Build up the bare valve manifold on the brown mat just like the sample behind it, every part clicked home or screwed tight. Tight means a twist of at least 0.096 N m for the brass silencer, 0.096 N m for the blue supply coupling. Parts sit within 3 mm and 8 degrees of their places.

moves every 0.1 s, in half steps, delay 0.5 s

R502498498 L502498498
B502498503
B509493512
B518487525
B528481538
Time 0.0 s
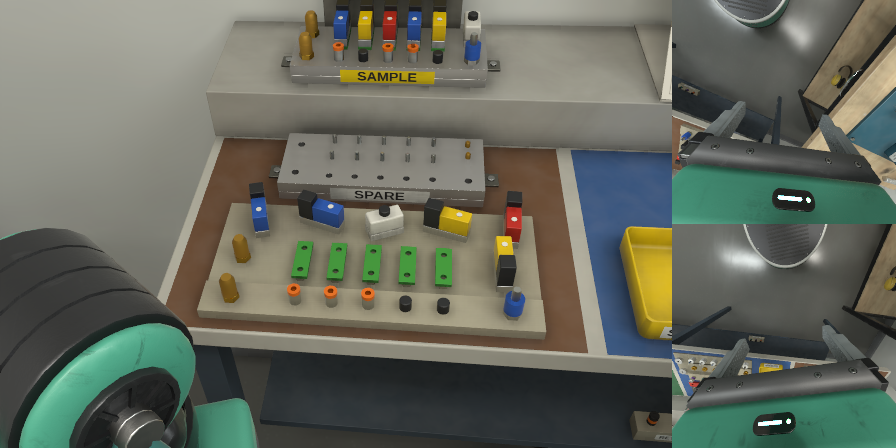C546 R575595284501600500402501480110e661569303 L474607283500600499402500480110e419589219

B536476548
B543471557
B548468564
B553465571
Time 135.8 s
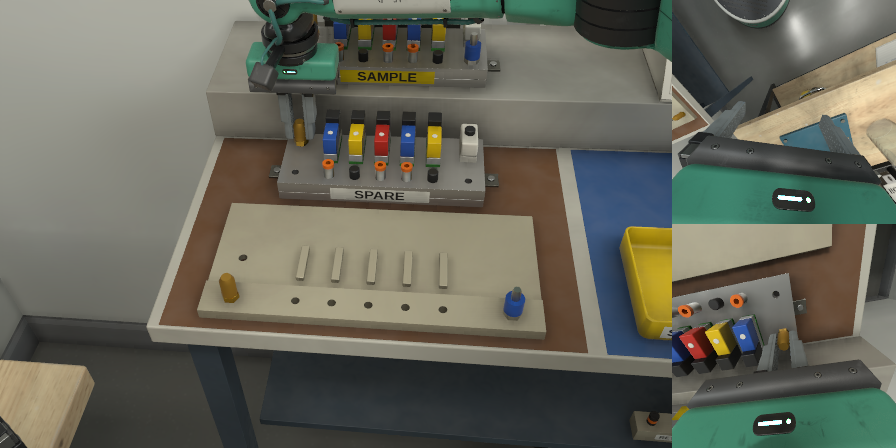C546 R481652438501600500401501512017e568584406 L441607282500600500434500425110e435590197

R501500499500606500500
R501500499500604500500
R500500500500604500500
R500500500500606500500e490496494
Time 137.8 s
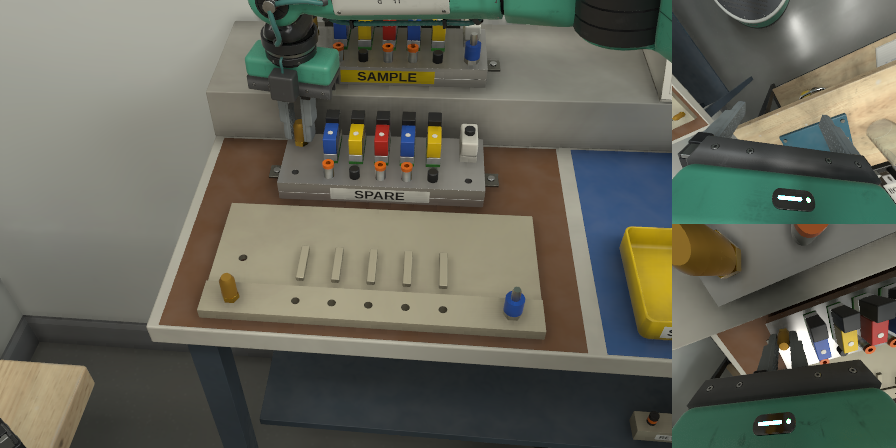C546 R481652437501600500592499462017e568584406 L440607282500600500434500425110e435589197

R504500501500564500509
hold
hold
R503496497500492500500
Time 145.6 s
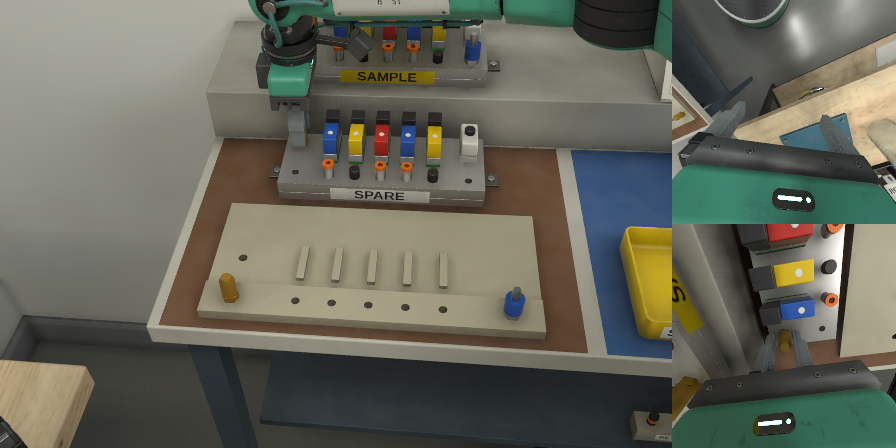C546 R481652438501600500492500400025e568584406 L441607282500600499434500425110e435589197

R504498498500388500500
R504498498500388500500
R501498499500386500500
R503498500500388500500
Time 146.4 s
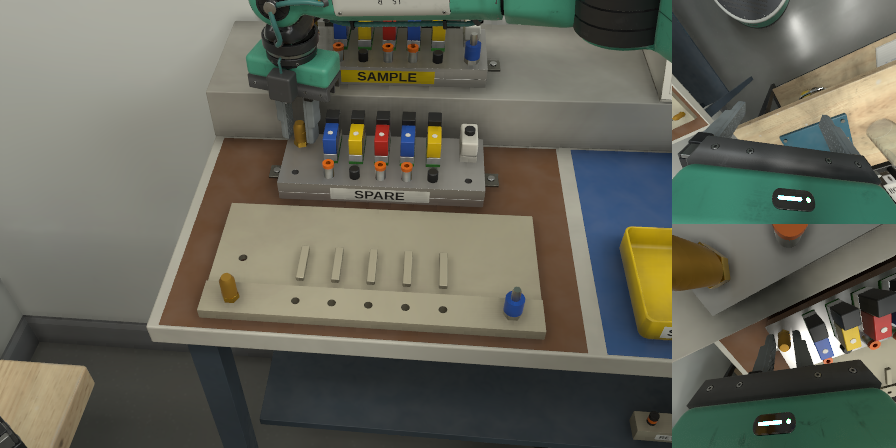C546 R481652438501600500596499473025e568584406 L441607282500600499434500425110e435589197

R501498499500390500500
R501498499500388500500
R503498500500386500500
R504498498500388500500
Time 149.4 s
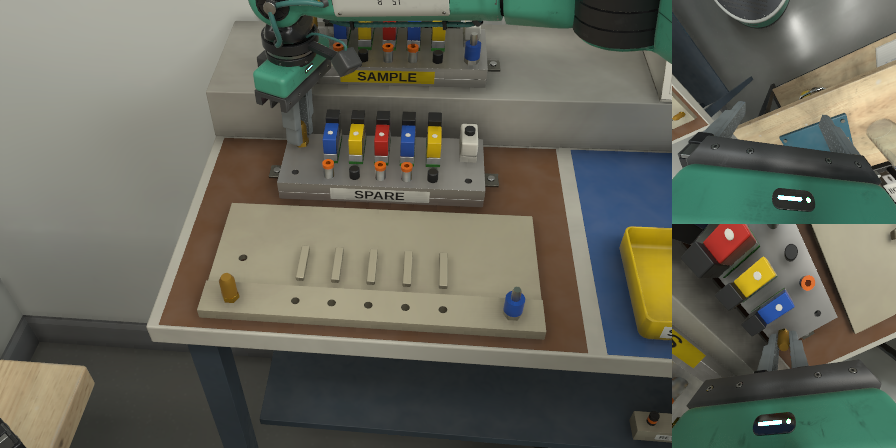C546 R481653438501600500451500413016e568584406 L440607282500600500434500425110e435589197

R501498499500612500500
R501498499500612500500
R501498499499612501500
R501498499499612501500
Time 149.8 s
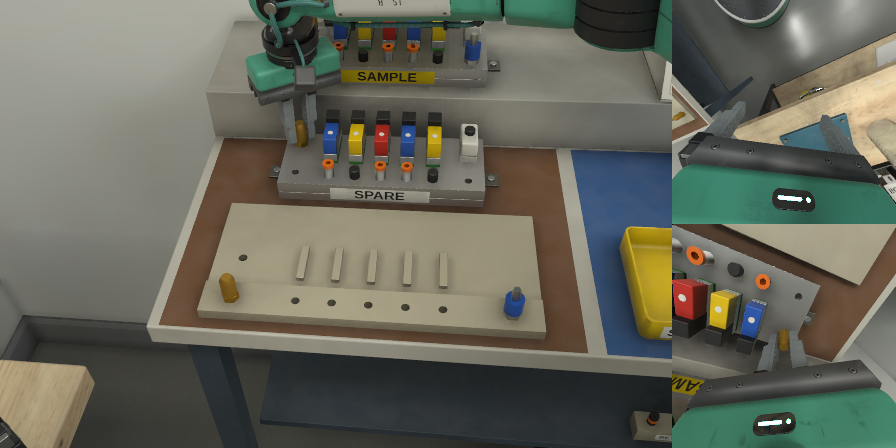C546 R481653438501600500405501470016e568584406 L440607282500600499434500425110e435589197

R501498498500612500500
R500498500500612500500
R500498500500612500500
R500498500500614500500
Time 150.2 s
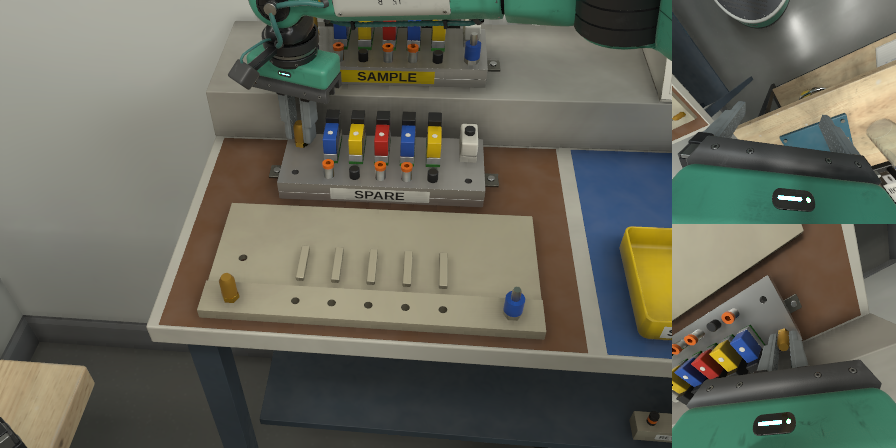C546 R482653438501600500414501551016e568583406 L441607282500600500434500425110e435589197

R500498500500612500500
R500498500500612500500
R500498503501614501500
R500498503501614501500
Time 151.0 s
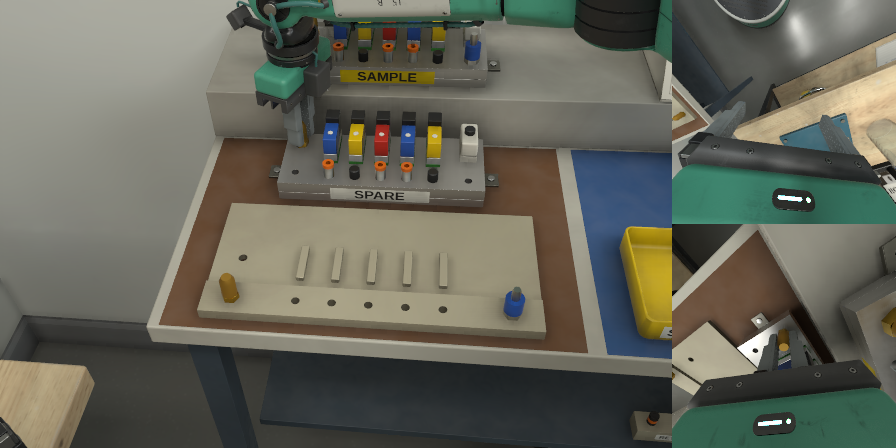C546 R482653438501600500558499581016e568584406 L441607282500600500434500425110e435589197

R503498503500612500500
R503498503500612500500
R503498503500612500500
R503498503500612500500
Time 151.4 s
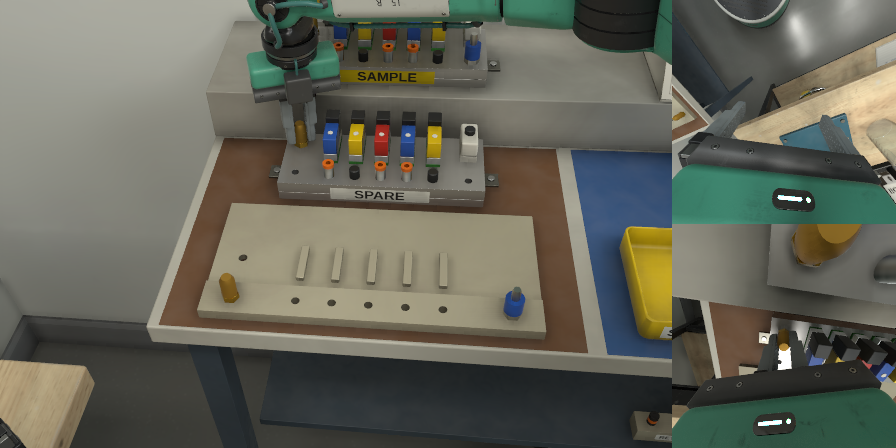C546 R481653437501600500599499511016e568584406 L441607282500600500434500425110e435589197

R503498503500614500500
R504498501500606500515
R504498501500566500509
R504498501500524500500
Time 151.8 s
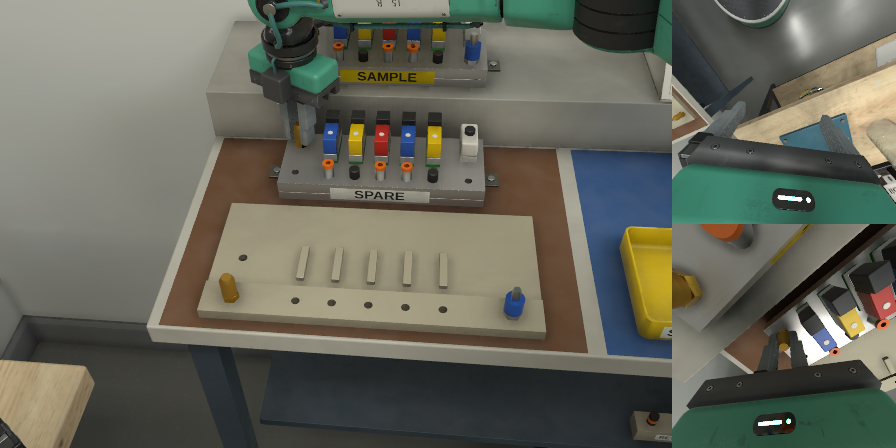C546 R481653438501600500575499434016e568584406 L440607282500600500434500425110e435589197

hold
R503498497500492500500
R503498497500456500500
R501498499500416500500
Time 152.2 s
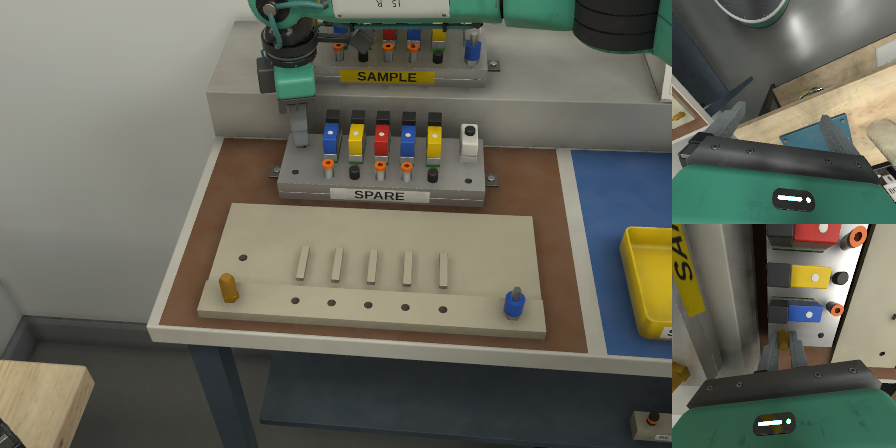C546 R481653438501600500503500400018e568585406 L440607282500600500434500425110e435589197

R503498500500398500500
R503498500500396500500e493496493
R503498500501394501500
R501496499501394501500
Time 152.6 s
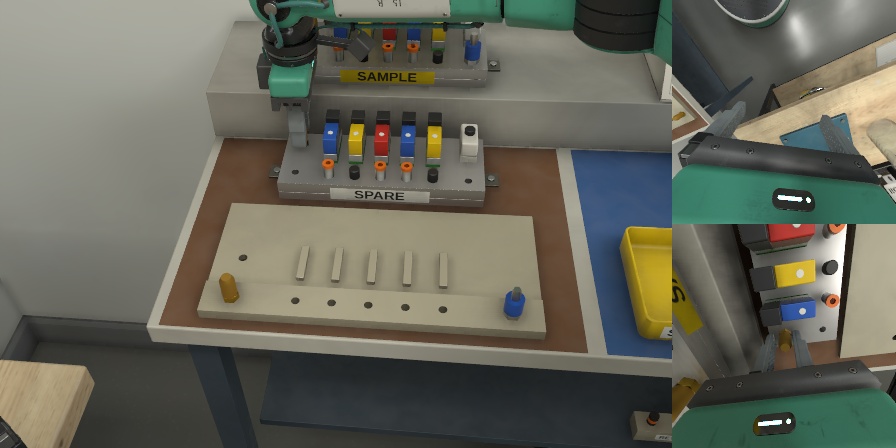C546 R481653438501600500494500400025e568585406 L441607282500600499434500425110e435589197

R504498498500394500500
R504498498500392500500
R503498500500394500500
R503498500501396501500
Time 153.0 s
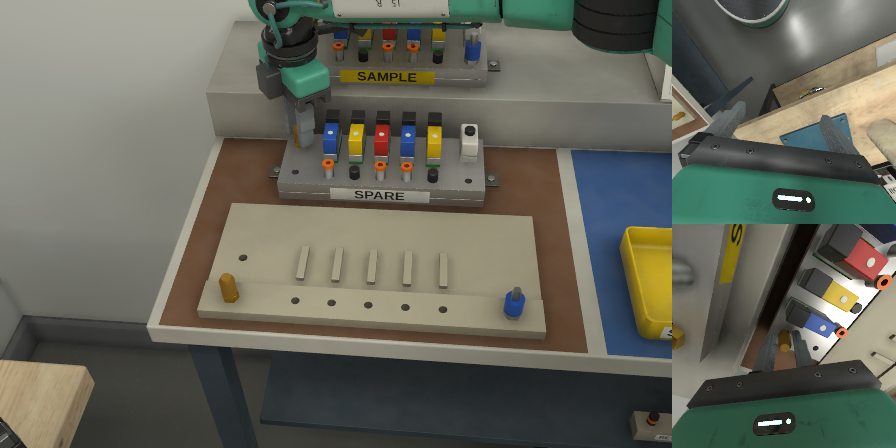C546 R481653438501600500559499419025e568584406 L440607282500600499434500425110e435589197

R501498499501396501500
R504498498500392500500
R504498498500394500500
R503498500500394500500
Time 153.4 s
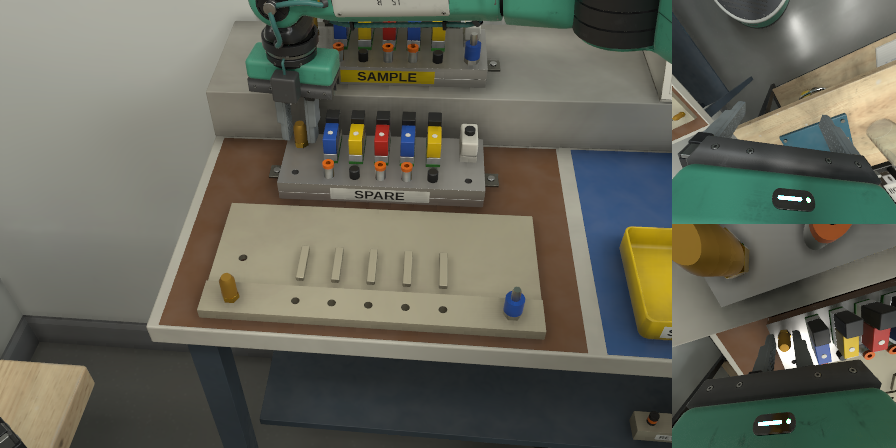C546 R481653438501600500599499486025e568584406 L440607282500600499434500425110e435589197

R503498500501396501500
R501498499501394501500
R503498500500394500500
R503498497500394500500
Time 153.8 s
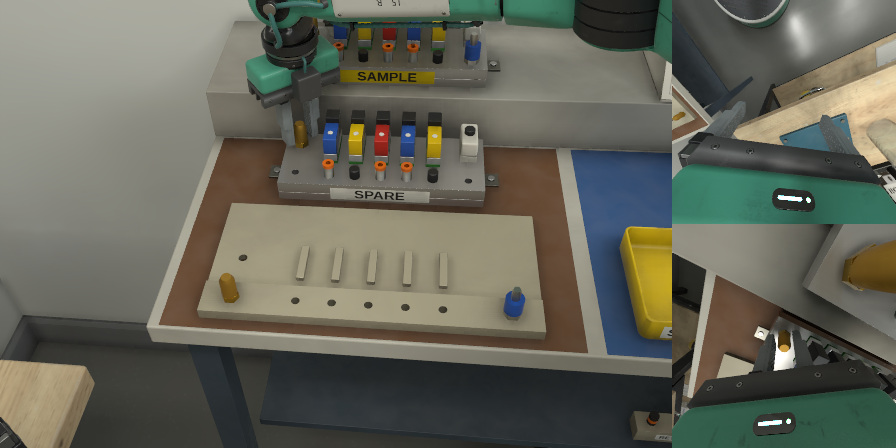C546 R481653438501600500580499559025e568584406 L441607282500600499434500425110e435589197

R503498497500394500500
R503498500500400500500
R503498500500438500500
R503498500500476500500
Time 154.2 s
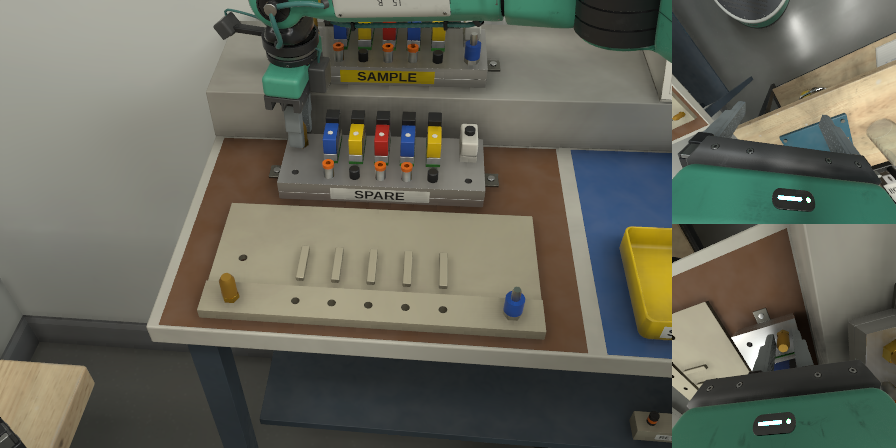C546 R481653438501600501514499599025e568584406 L440607282500600499434500425110e435589197

hold
R504498498500500500475
hold
hold
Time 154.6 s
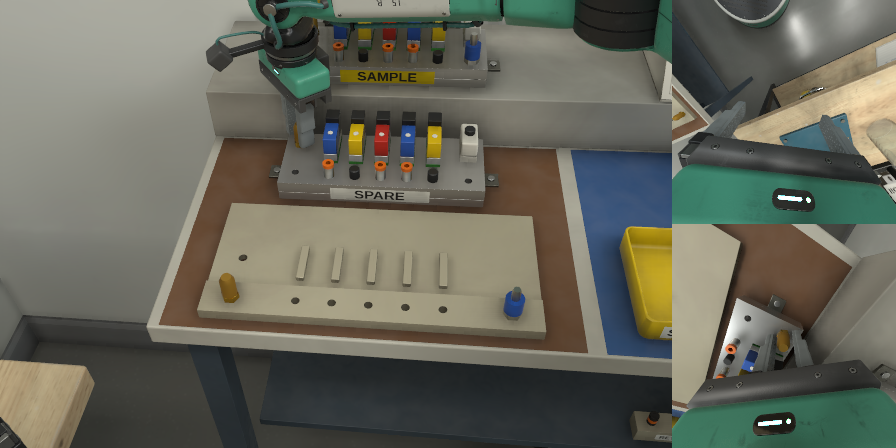C546 R481653438501600500441500581025e568584406 L441607282500600499434500425110e435589197

hold
hold
hold
R501498501500544500500
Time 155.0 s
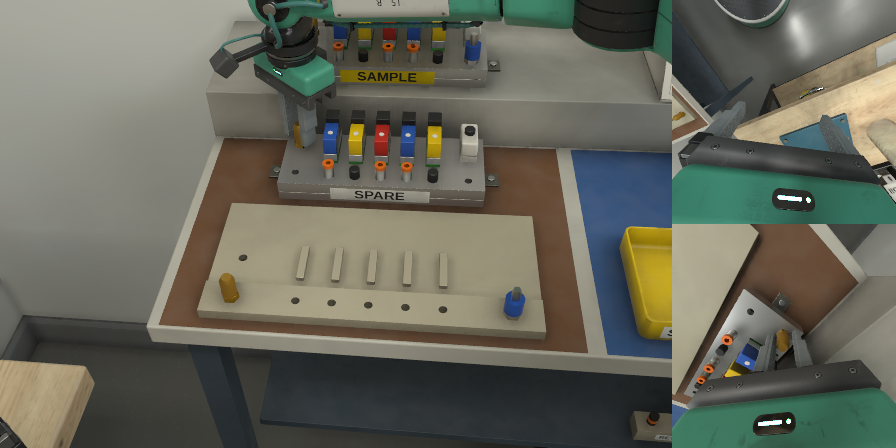C546 R482653438501600500433501574017e568584406 L441607282500600499434500425110e435589197

R501498501500588500500
R501498501500606500500
R501498501500608500500
R501498501500606500500
R501498501500608500500
R501498501500608500500
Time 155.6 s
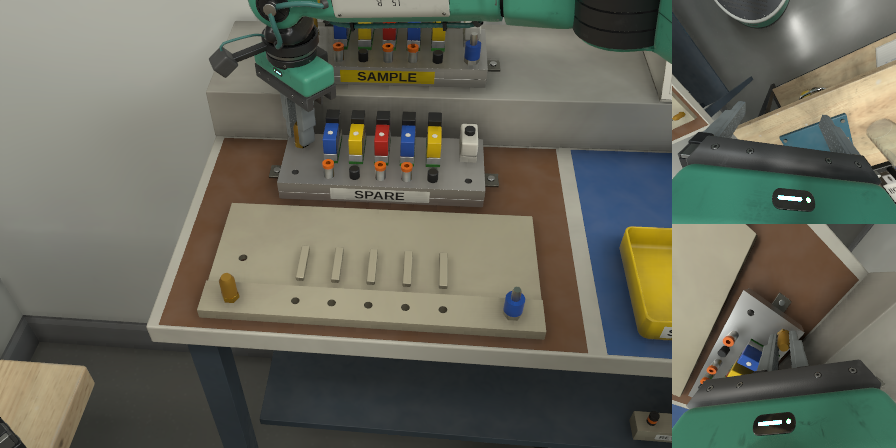C546 R482653438501600500442501582016e568584406 L441607282500600500434500425110e435589197

R501498501500608500500
R501498501500606500500e494498495
R501498501500606500500
R501498501500608500500
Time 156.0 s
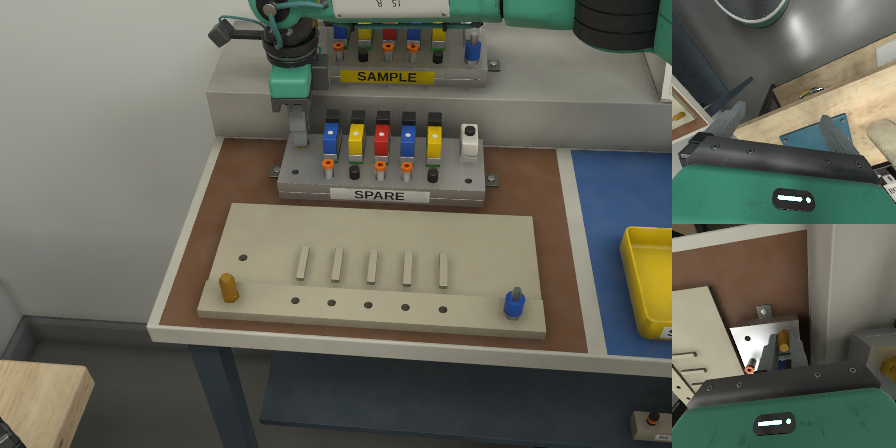C546 R482653438501600500516500599016e568584405 L441607282500600500434500425110e435589197

R501498501500608500500
R501498501500608500500
R501498501500608500500
R501498501500606500500
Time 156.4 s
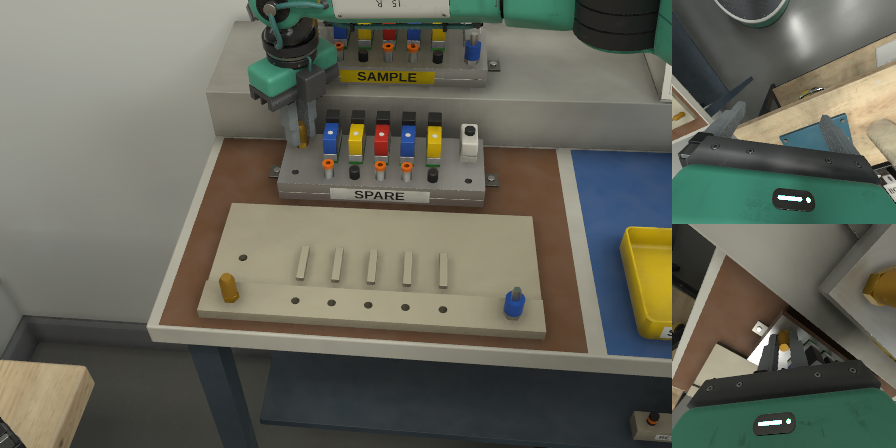C546 R482653438501600500581499559016e568584406 L441607282500600500434500425110e435589197

R501498501500606500500
R501498501500608500500
R503498500500602500500
R500498500500564500500
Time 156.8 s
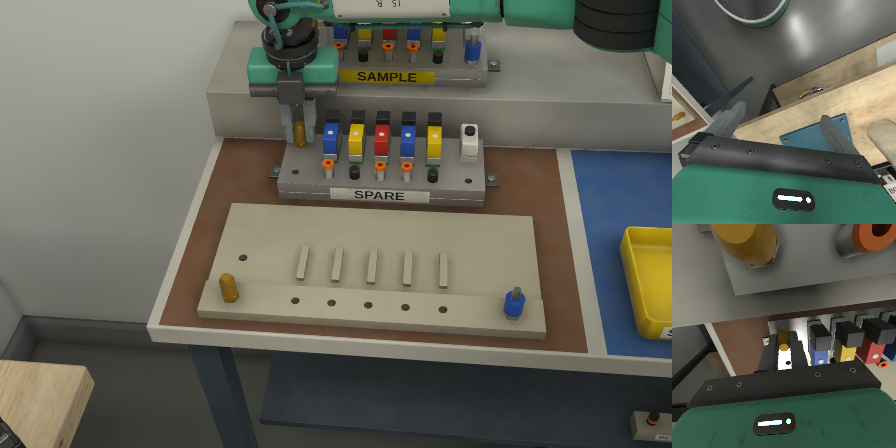C546 R481653438501600500599499484016e568584406 L441607282500600500434500425110e435589197

R500498500500526500500
hold
hold
R500498500500502503515
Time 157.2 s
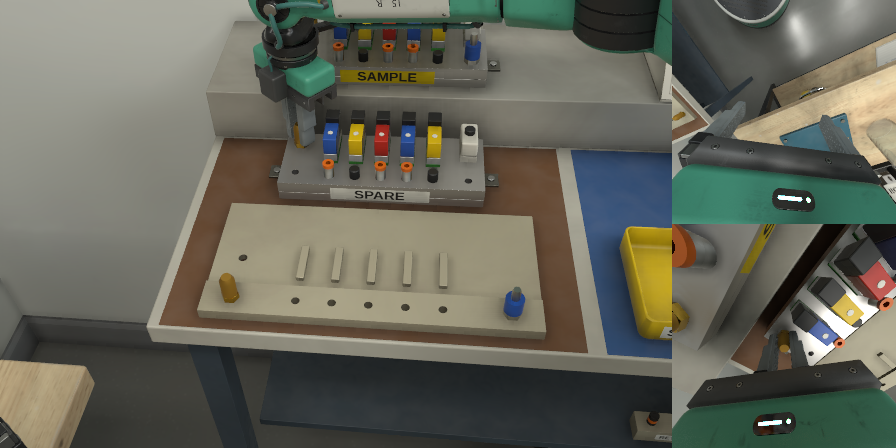C546 R482653438501600500559499419017e568585406 L441607282500600500434500425110e435589197

R500498500500502503509
hold
hold
hold
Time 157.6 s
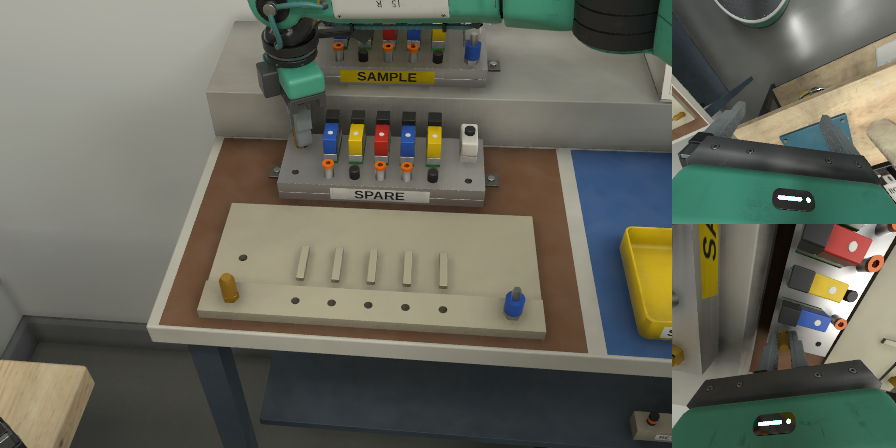C546 R482653438502600500534499406016e568585405 L441607282500600500434500425110e435589197

hold
hold
R503482500
R503464497500498500503
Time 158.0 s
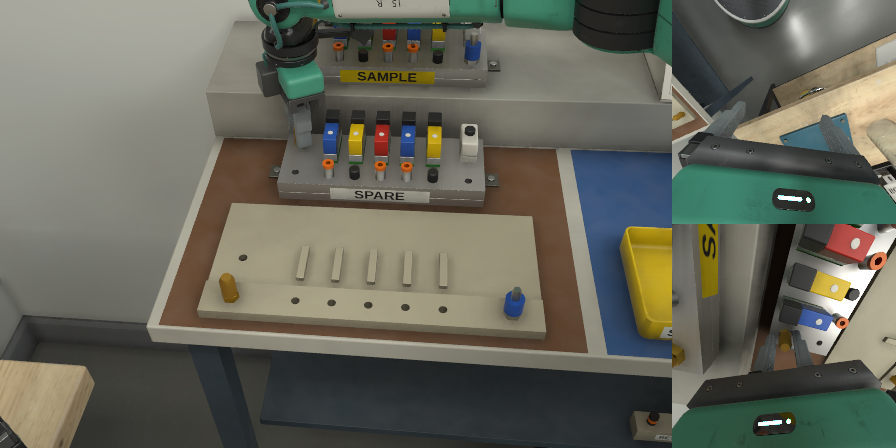C546 R481653438500600500534500406025e568585406 L440607282500600499434500425110e435589197

R502454491500488500500
R499458483500472500500
R492472469500444500500
R487490457500420500500
R487498448500402500500
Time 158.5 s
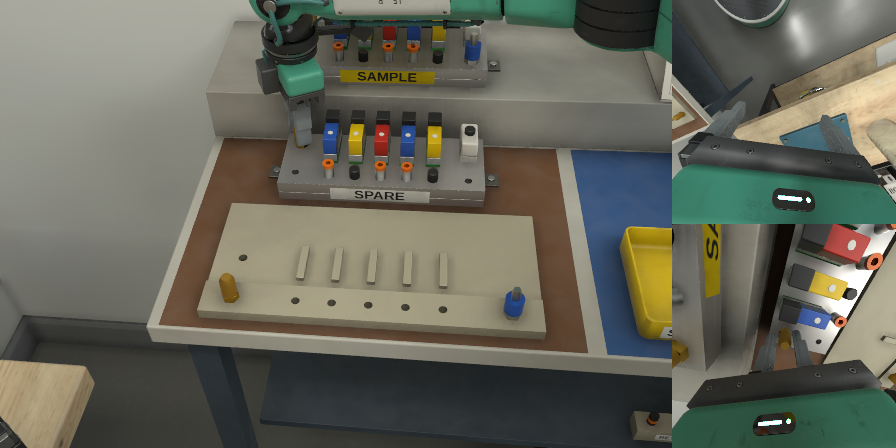C546 R481651438500600500534500406025e568584406 L440607282500600499434500425110e435589197

R485498444500392500500e490492494
R485498441501388501500e488494495
R485496441501388501500
R486500440500388500500
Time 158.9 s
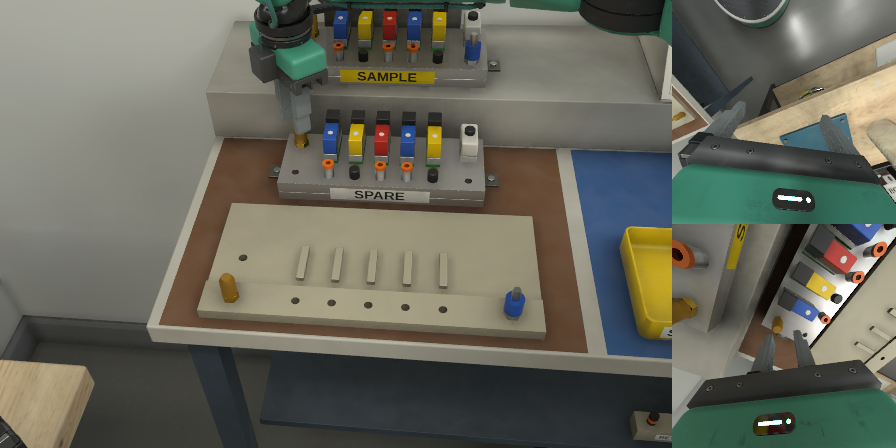C546 R480644433501600500560500420028e569580407 L441607282500600499434500425110e435589197

R485498441500388500500
R485498441500388500500
R485498441500390500500
R485498441500388500500
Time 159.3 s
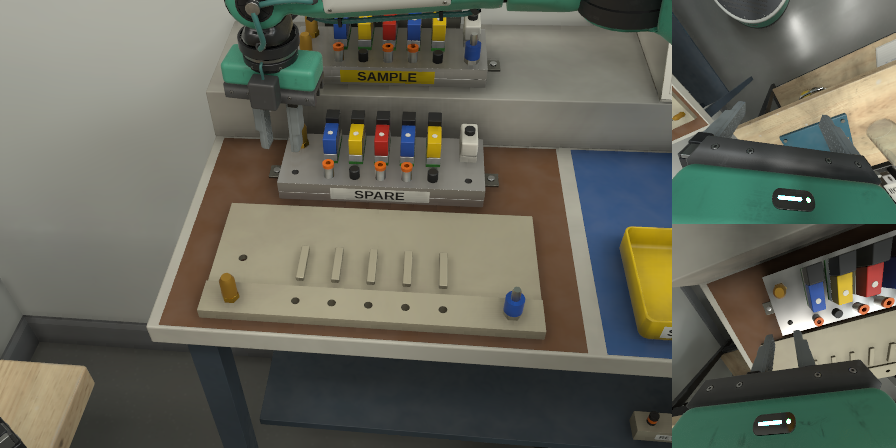C546 R476644421500600501599500488028e568579406 L441607282500600500434500425110e435590197

R487498443500388500500
R487498443499388501500
R485498441499386501500
R485500441500386500500
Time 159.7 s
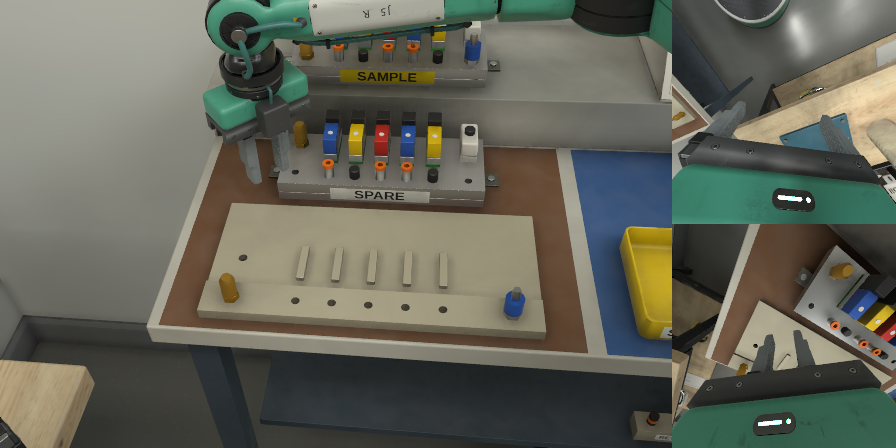C546 R472644409501600500576499565028e566579405 L440607282500600500434500425110e435590197

R485500441500388500500
R487498443500388500500
R487498443500390500500
R488500447500398500500e472494481
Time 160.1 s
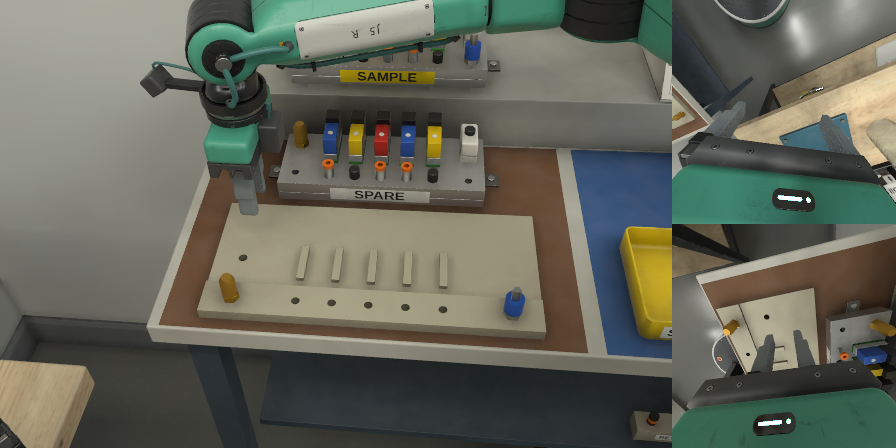C546 R469644397500600500503500600028e562579403 L440607282500600499434500425110e435590197

R490506454500408500500
R492514466500432500500
R496520480500458500500
R499514492499480501500
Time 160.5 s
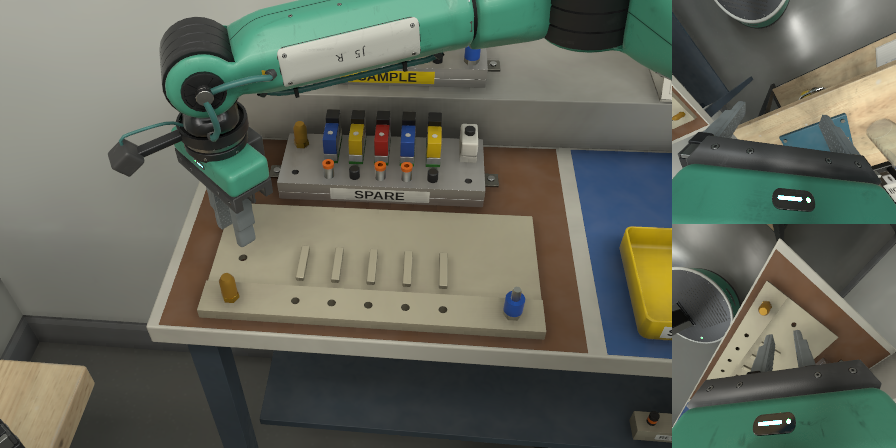C546 R465644384501600500427500569028e557580400 L440607282500600499434500425110e435590197

hold
hold
hold
R504510501
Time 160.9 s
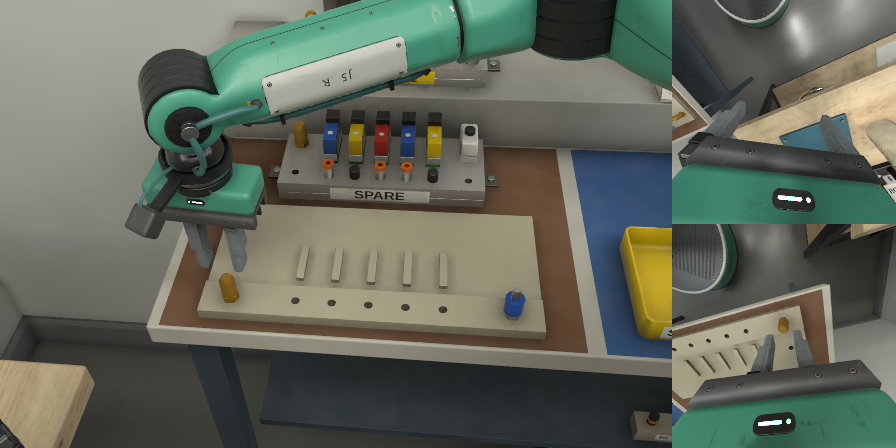C546 R462647375501600501401501516028e553579396 L440607282500600500434500425110e435590197

R504524501
R504534501
R504532501
R504526501
R503514500
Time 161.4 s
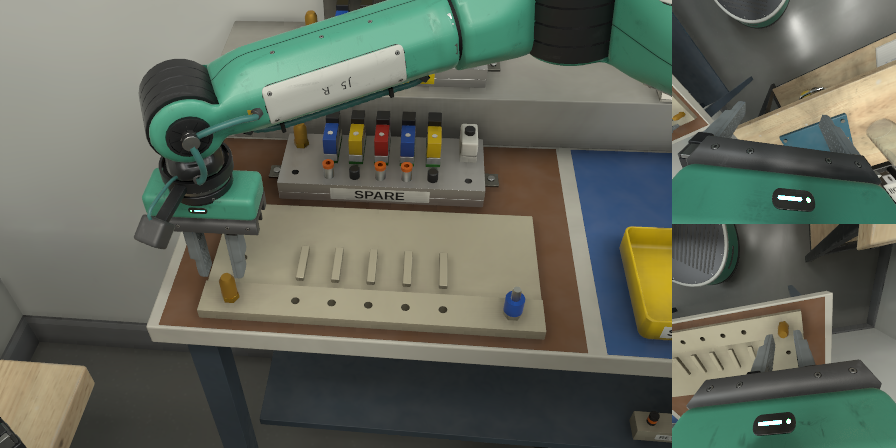C546 R462648375501600500401501511028e552581396 L440607282500600500434500425110e435590197

R503506500
hold
hold
R503496500500500500472
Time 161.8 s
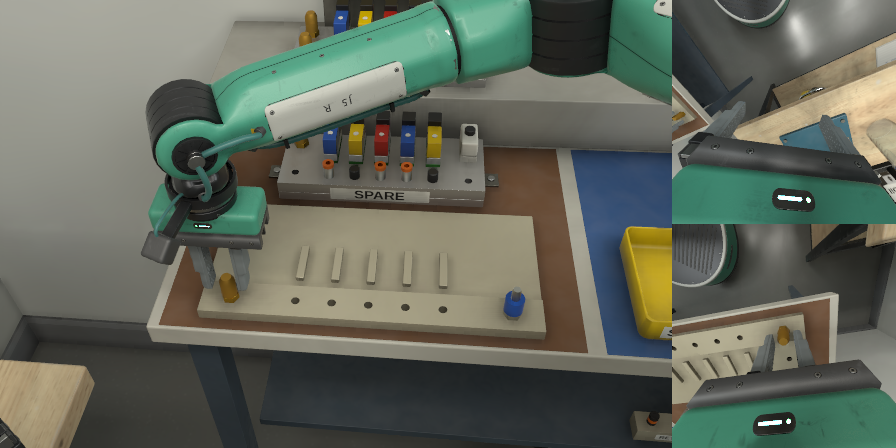C546 R463654375501600500401501511028e552584396 L440607282500600500434500425110e435590197

hold
hold
hold
hold
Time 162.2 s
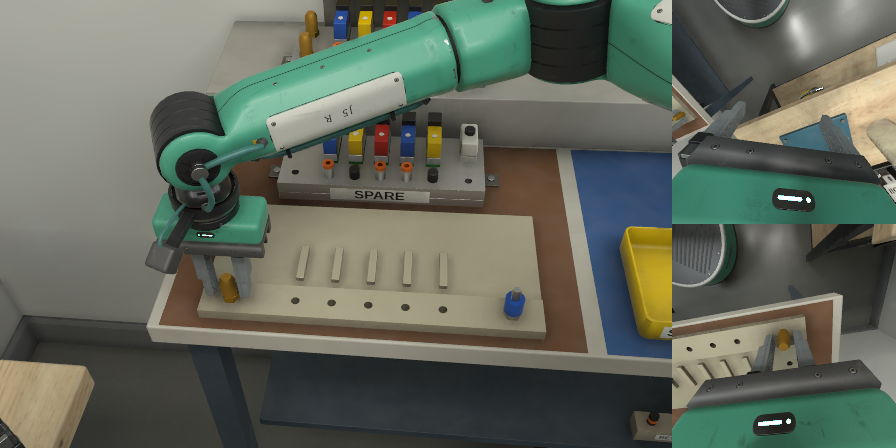C546 R463657375501600500401501511028e552585395 L440607282500600500434500425110e435590197

R503488500
R504478501
R508466509
R511460523
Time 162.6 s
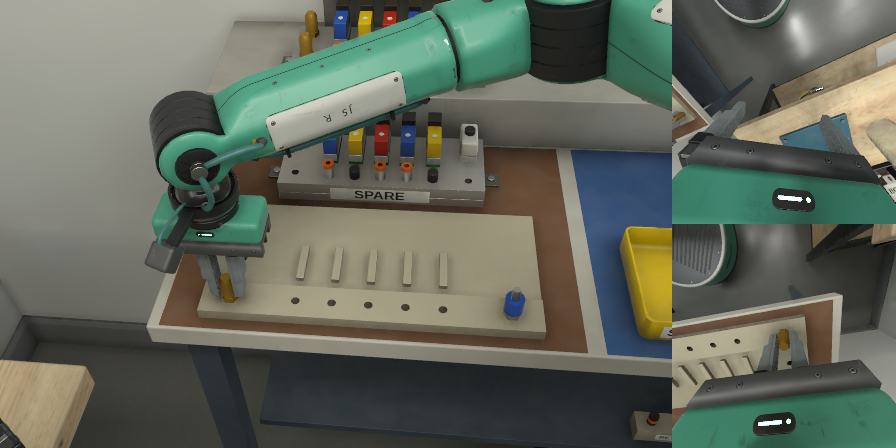C546 R462657375501600500401501511017e552585395 L440607282500600500434500425110e435590197

R518470543
R525482562
R530492577
R532496584
R534498586
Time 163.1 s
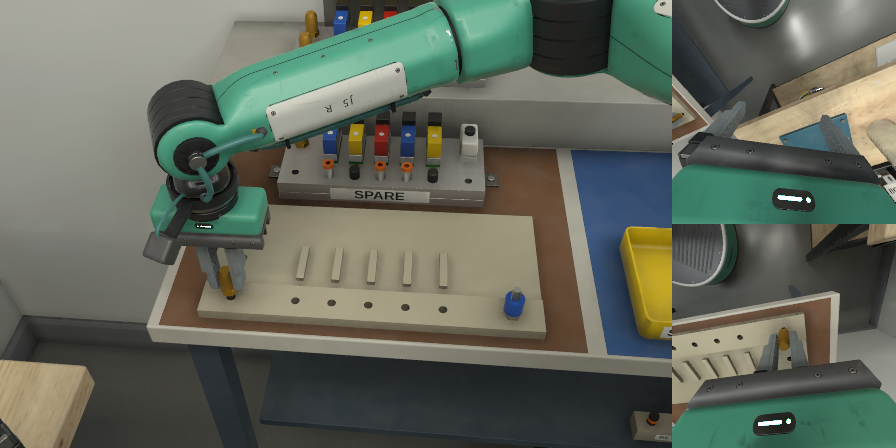C546 R463653376501600500401501511017e553583396 L440607282500600500434500425110e435590197

R534498586
R534498586
R534498586
R532498582
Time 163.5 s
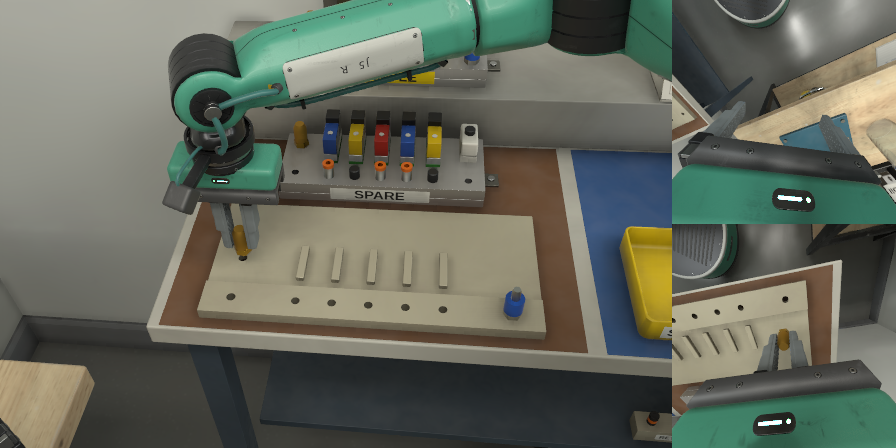C546 R467649388501600500401501511017e559581401 L440607282500600500434500425110e435590197

R528498570
R522498551
R513498530
R508498515
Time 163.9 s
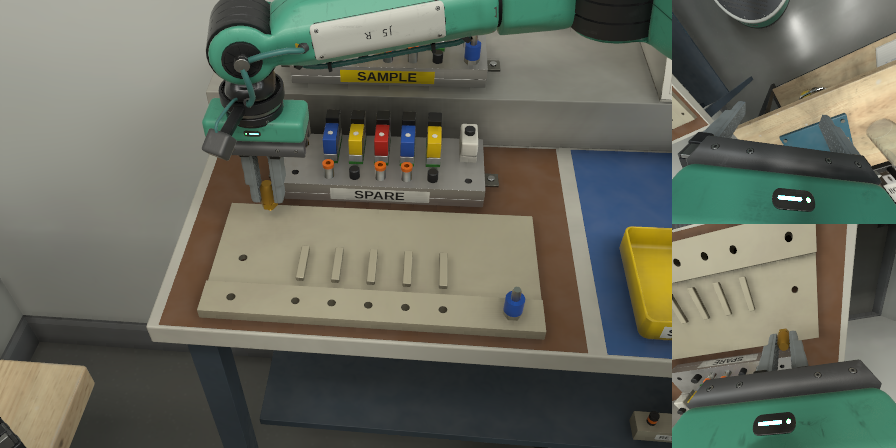C546 R474649406501600500401501511017e566581405 L440607282500600500434500425110e435590197

hold
hold
hold
R501502499
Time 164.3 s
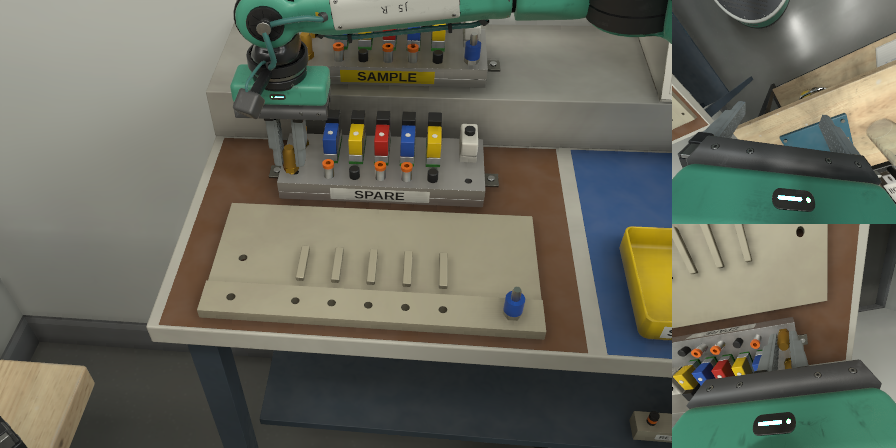C546 R479649422501600500401501511017e571581407 L441607282500600499434500425110e435590197

R501508499
R501510499
R503508500
R503508500
R504508498
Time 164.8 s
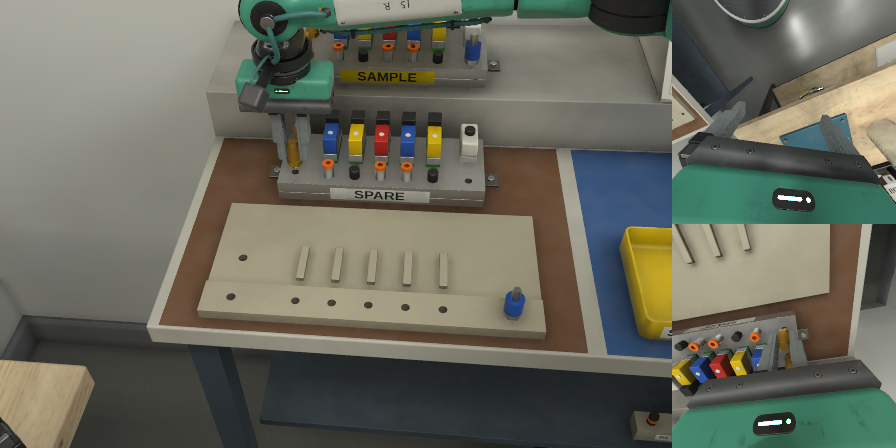C546 R480649424501600500401501511017e571581408 L440607282500600499434500425110e435590197

R504504498
hold
hold
R504500498500546500500
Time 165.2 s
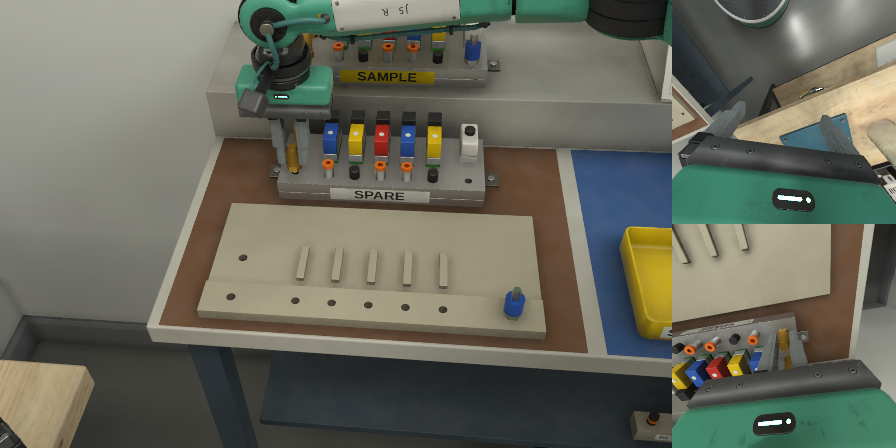C546 R480651424501600500401501511017e571582407 L440607282500600499434500425110e435590197

R504500498500592500500
R504500498500610500500
R503500500500610500500
R503500500500610500500
R503500500500610500500
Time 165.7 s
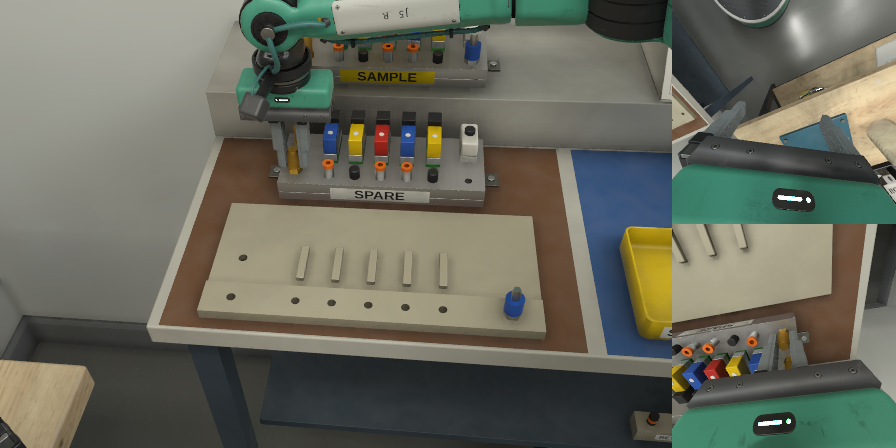C546 R480652424501600500401501511017e571583407 L440607282500600500434500425110e435590197

R503500500500610500500
R503500500500610500500e490498496
R503500500500612500500
R503500500500612500500
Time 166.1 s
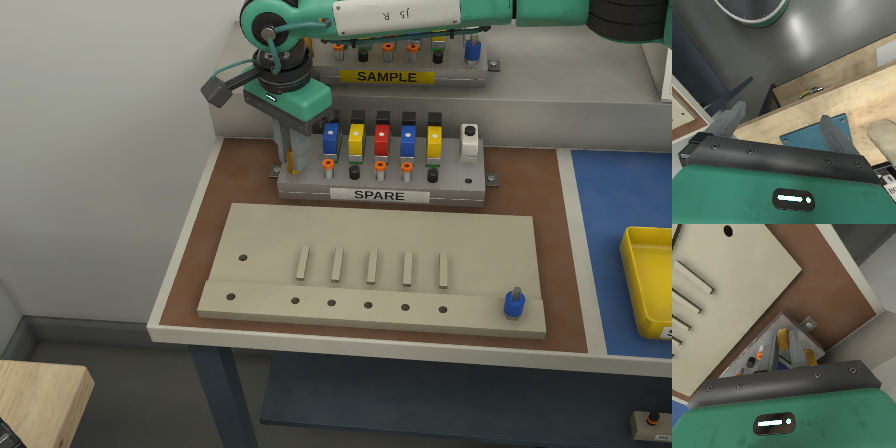C546 R480652424501600500434501575017e571583407 L441607282500600500434500425110e435590197

R501500501500610500500
R501500501500610500500
R501500501500610500500
R501500501500610500500
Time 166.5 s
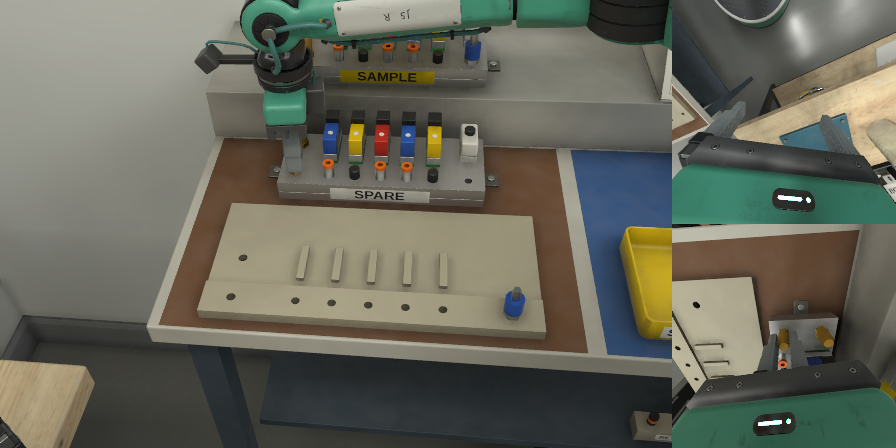C546 R480652423501600500509500600017e571583407 L441607282500600500434500425110e435589197

R503500503500612500500
R503500503500610500500
R503500503500610500500
R504500501500610500500
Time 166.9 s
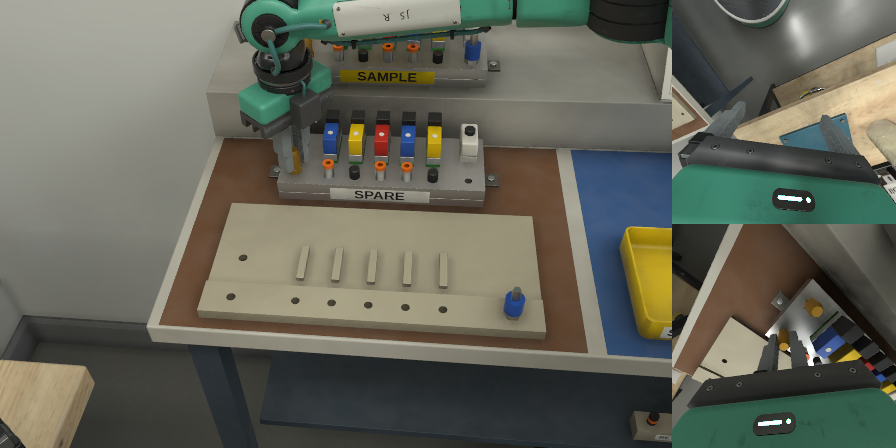C546 R480652423501600500579499561017e571583407 L441607282500600500434500425110e435589197

R504500501500610500500
R504500501500610500500e494496498
R504500501500610500500
R504500501500604500514
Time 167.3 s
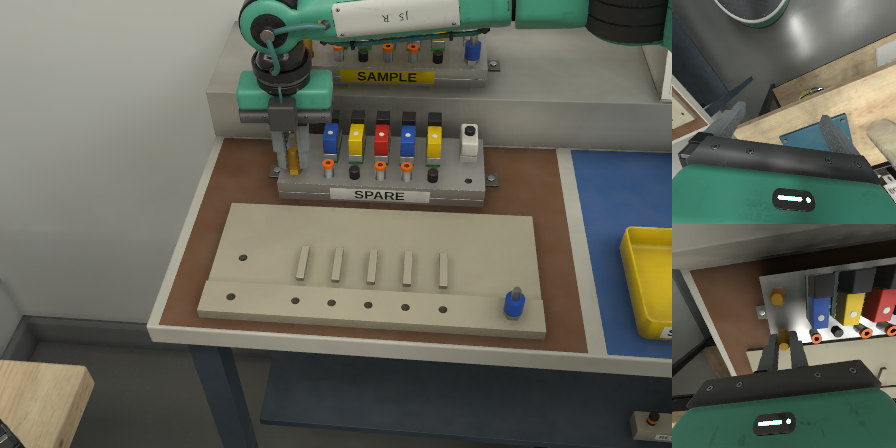C546 R480652423501600500599499484017e571583407 L440607282500600500434500425110e435589197

R504500501500566500509
R504498501500524500500
hold
R503496497500492500500
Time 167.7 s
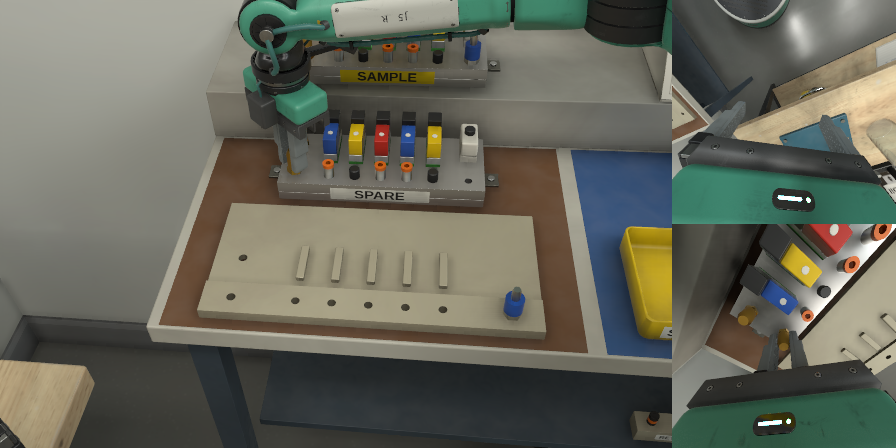C546 R480652423501600500556500417017e571583407 L440607282500600500434500425110e435589197

R503498497499454502500
R503498500499412501500
R503498500500392500500
R501498499501388501500
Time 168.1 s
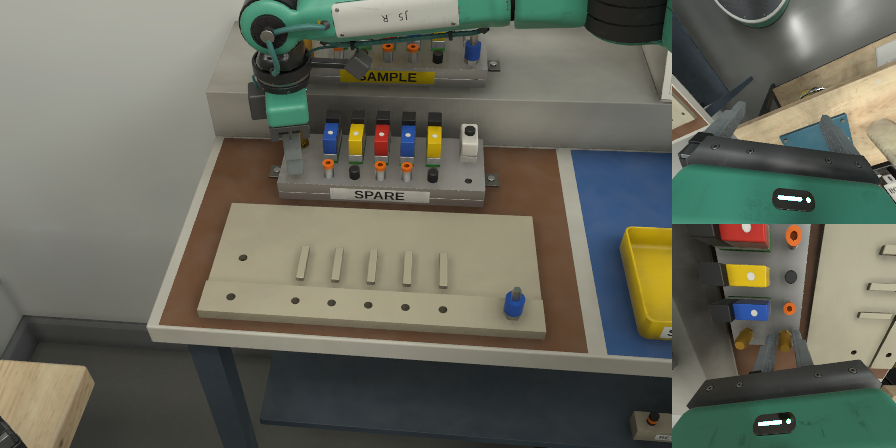C546 R480652424501600500510500400026e571583407 L441607282500600500434500425110e435590197

R501498499501386501500
R503498500500388500500
R503498500500388500500
R503498500500388500500
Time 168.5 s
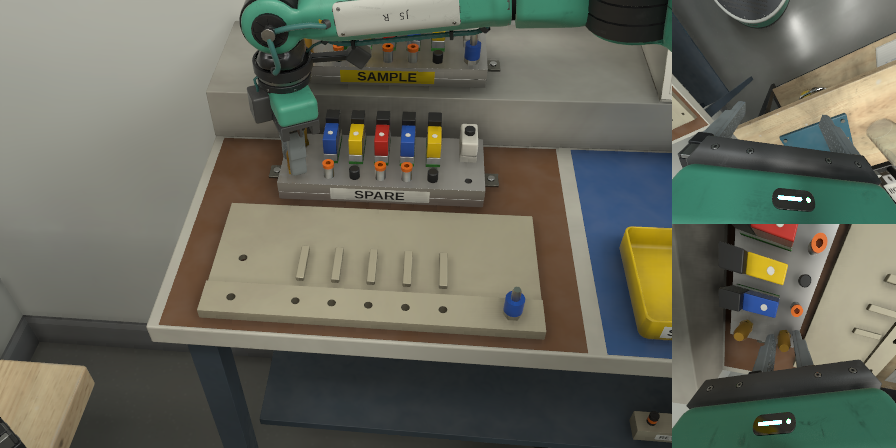C546 R480652424501600500542499409026e571583407 L440607282500600500434500425110e435590197

R503498500500388500500
R503498500500388500500
R501498499500386500500
R501498499500388500500
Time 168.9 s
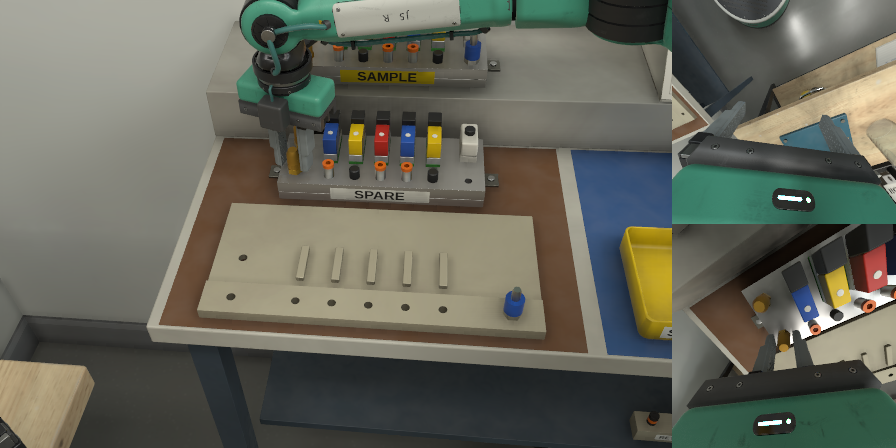C546 R480652423501600500595499470026e571583407 L441607282500600499434500425110e435590197

R503498500499388501500
R503498500499388501500
R504498498500388500500
R504498498501388501500e491496498
